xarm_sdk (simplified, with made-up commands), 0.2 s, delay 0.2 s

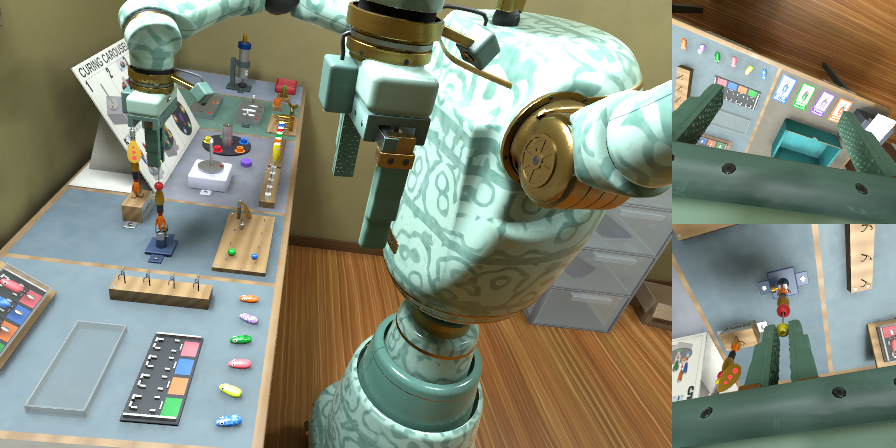R 567 -116 194, 0 0 -100, 16 99 0, 11. L 339 312 382, 0 0 -100, 0 100 0, 110. Base. Camera 456 663 578, -24 -81 -53, -97 18 16
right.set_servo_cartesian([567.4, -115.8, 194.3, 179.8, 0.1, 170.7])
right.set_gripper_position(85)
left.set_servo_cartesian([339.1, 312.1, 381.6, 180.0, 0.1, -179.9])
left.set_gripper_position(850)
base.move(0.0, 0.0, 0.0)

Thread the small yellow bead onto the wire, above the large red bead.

right.set_servo_cartesian([567.3, -116.0, 184.8, 179.8, 0.1, 170.7])
right.set_gripper_position(1)
left.set_servo_cartesian([339.1, 312.0, 381.6, 180.0, 0.1, -179.9])
base.move(-0.1, 0.0, 0.0)
